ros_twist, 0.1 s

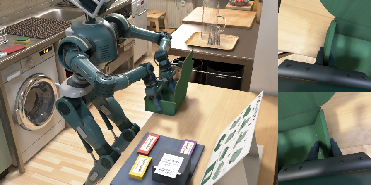R 452 -97 835, 37 1 -93, 2 -100 0, 36. L 452 120 827, 38 1 -93, 3 -100 0, 9. Base. Camera 945 -1433 1682, -37 80 -47, 91 40 -2

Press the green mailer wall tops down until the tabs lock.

right_twist: {linear: {x: 0.009, y: -0.002, z: -0.011}, angular: {x: 0.00, y: 0.00, z: 0.00}}
right_gripper: {position: 0.036}
left_twist: {linear: {x: 0.000, y: 0.000, z: 0.000}, angular: {x: 0.00, y: 0.00, z: 0.00}}
left_gripper: {position: 0.000}
cmd_vel: {linear: {x: 0.000, y: 0.000}, angular: {z: 0.00}}
